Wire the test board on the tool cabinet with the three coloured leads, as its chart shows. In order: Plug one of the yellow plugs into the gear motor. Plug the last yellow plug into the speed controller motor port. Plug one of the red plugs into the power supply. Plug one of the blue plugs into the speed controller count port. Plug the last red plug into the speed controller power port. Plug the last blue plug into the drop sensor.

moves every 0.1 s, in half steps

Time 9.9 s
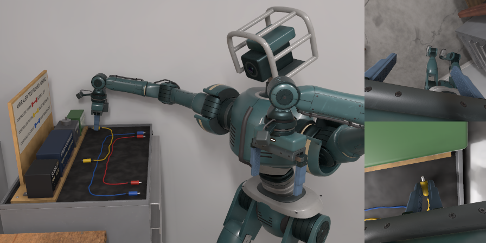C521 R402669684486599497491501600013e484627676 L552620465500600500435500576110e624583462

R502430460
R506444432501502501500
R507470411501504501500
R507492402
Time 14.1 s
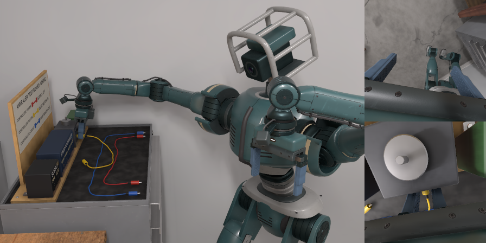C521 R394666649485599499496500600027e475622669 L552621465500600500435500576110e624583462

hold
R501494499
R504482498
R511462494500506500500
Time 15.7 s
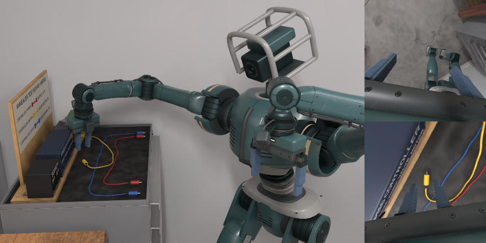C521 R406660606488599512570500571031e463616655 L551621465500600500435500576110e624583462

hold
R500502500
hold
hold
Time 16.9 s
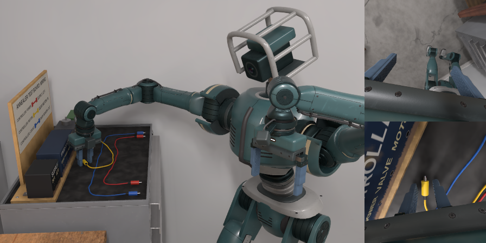C521 R406675606489599512572500569031e463619655 L552621465499600500435500576110e624583462

hold
hold
R500502500500502500469
R500500500
hold
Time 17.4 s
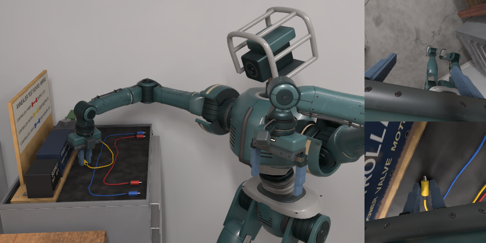C521 R407675606489599512573500568015e463619655 L552621465500600500435500576110e624583462

hold
hold
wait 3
R500492500500496500500
R500482500500492500500
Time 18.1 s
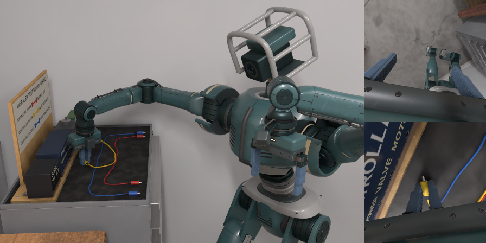C521 R407675606489599512572500569013e464619655 L551621465500600500435500576110e624583462

R500468500500482500500
R500458506500470500500
R493460519501456501500
R488472533501444501500
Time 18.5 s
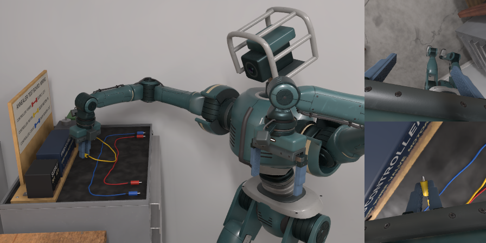C521 R406667608486599510556500583013e465619658 L552621465500600500435500576110e624583462

R484486540500438500500
R483498544500438500500
R483502542501442501500
R486502536501448501500
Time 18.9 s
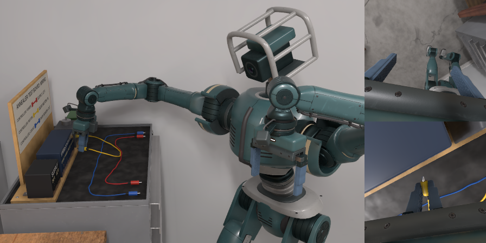C521 R403666616483598503516500599013e469621663 L552621465500600500435500576110e624583462

R491502527500462500500
R493502519500476500500
hold
hold
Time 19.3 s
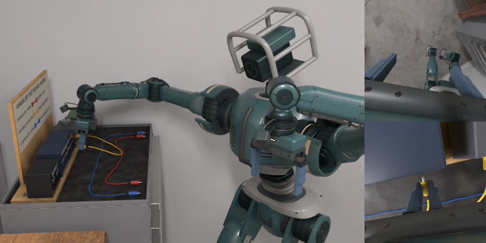C521 R401666620482598499496500600013e471621665 L552621465500600500435500576110e624583462

hold
hold
R500498500500498500500
R499498499
R499500499
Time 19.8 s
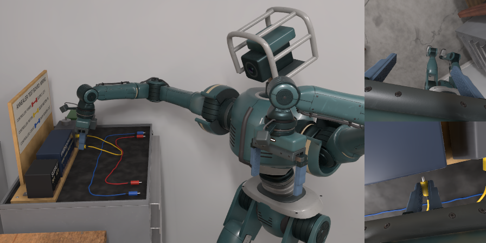C521 R401666620482598499496500600013e471621665 L552621465500600500435500576110e624583462

hold
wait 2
R494500503
R490500507
R487500505
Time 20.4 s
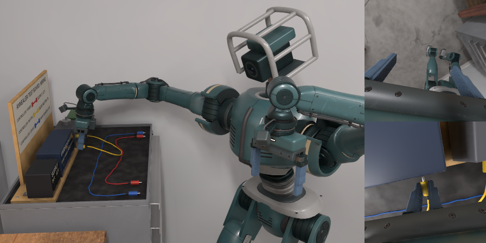C521 R400666621482598499496500600013e471621665 L552621465500600500435500576110e624583462

R484500502
R482500499
R482500499
R480500498
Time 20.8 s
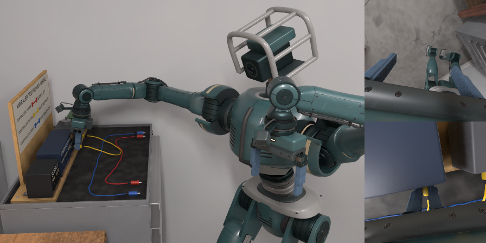C521 R397666621483599499496500600013e469621663 L552621465499600500435500576110e624583462

R474500498
R472502501e493490487
R469502501
R469502501499502507500
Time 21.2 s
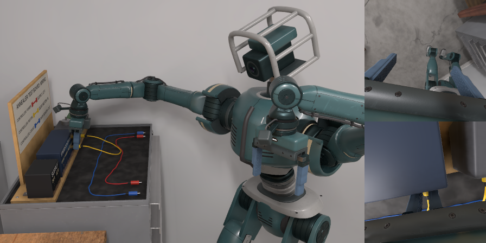C521 R396666621486599499495500600013e467619660 L552620465499600500435500576110e625583462

R475502501
R484502502
R493502502
R499502501
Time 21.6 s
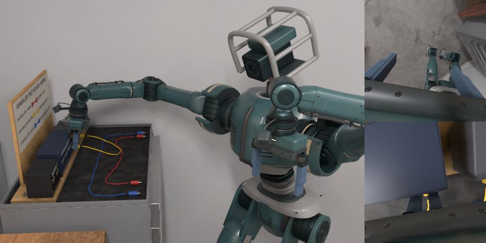C521 R395666621484599499496501600013e468619661 L552621465499600500435500576110e624583462

R501500501
R501500501
hold
hold
R501500501500500500519
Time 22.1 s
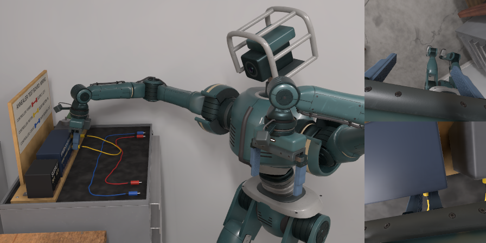C521 R395666621482598499496501600013e468620662 L551621465500600500435500576110e624583462

hold
hold
hold
hold
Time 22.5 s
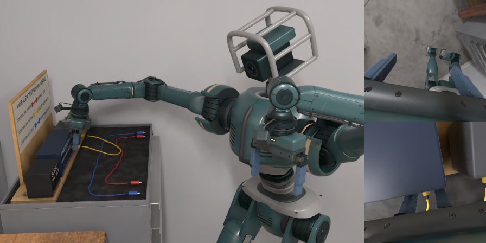C521 R395666621482598499496501600032e469620662 L551621465500600500435500576110e624583462

hold
R503494500500498500500
R506480500500494500500
R515460495500482500500
R529440486500464500500
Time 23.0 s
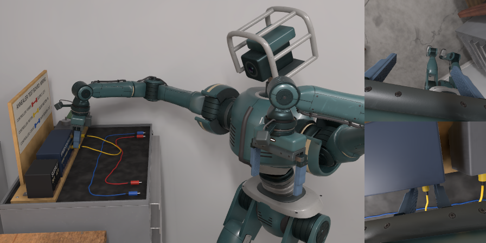C521 R397662621482598498490501600032e469620663 L551621465500600500435500576110e624583462

R544442470501444499500
R555462453501428499500
R562486440501418499500
R562498437501414499500
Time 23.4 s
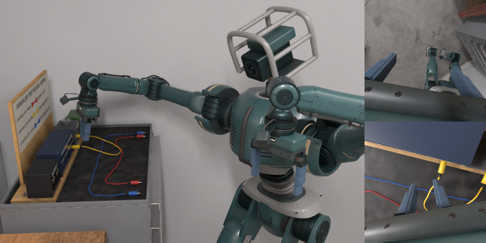C521 R408653612486598490445500583032e471620665 L552621465500600500435500576110e624583462

R562502437501414499500
R563504436501414499500
R565504437500414500500
R563502439500414500500
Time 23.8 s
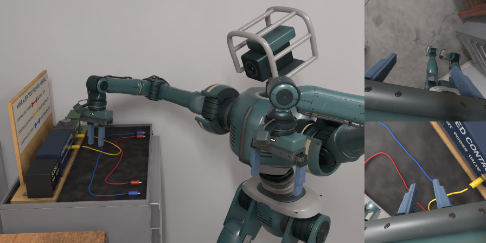C521 R421654599494599485406500535032e470620664 L552621465500600500435500576110e624583462

R562502440501414499500e488488483
R563502439501414499500e484486479
R563502439501414499500e481482474
R563502441501414499500
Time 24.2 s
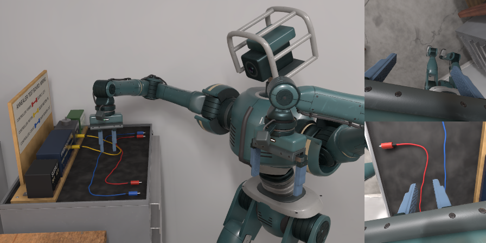C521 R435654586504599485404500473032e467617660 L552621465500600500435500576110e624583462

R562500443500414500500
R562504443500414500500
R560502442501414501500
R560502442501414501500
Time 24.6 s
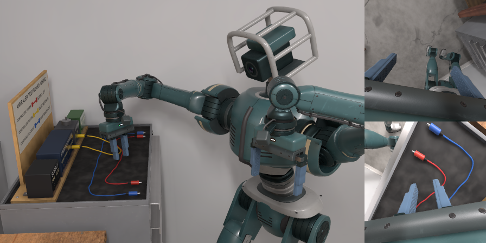C521 R448655574512599491438500422032e461614651 L552620465500600500435500576110e624583462

R556510449500416500500
R547524459500418500500e480488454
R529532472500430500500
R512532487500448500500
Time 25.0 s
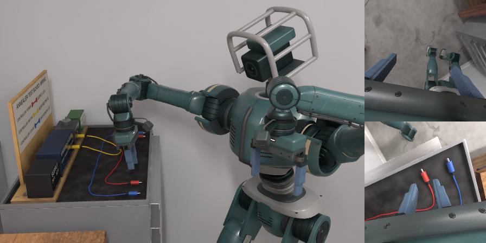C521 R458659565515599499491500400032e457612641 L552621465500600500435500576110e624583462

R503524497500470500500
R501512501
hold
hold
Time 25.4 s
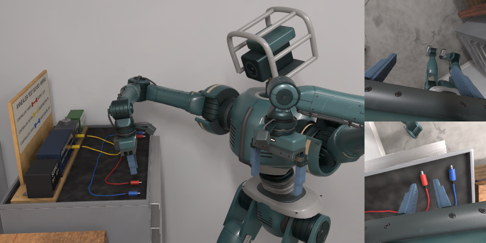C521 R458662565515599501504500400032e456613639 L552621465500600500435500576110e624583462

hold
R497516503
R499532504
R499548507500498500500
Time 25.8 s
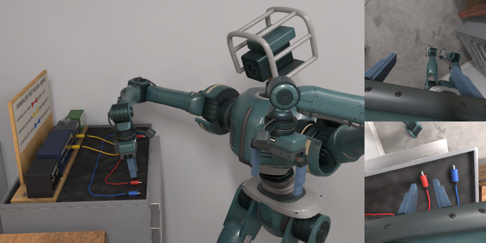C521 R458666565515599501504500400032e456614640 L552621465500600500435500576110e624583462

R500554506
R500550503
R500536500
R500518500
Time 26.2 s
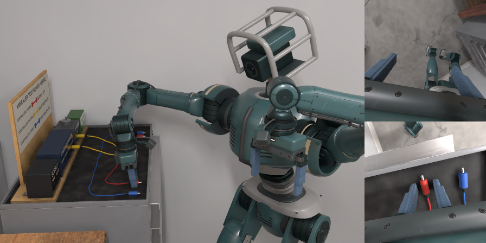C521 R458675566515599501505500400032e456617641 L552621465500600500435500576110e624583462

hold
hold
hold
R500502500500500500469
hold
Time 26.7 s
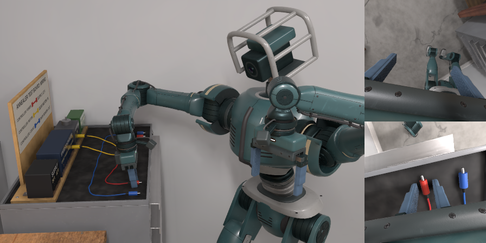C521 R458675566514599501505500400025e456617641 L552621465500600500435500576110e624583462

R500500500
hold
hold
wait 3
R500486500500504500500
